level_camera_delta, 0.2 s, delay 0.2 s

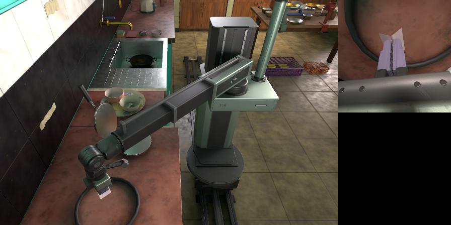R -252 767 459, 0 100 0, 64 0 -77, 2. Base. Camera 840, 0 65 76, 100 0 0

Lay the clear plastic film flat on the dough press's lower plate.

R514500550500510500503
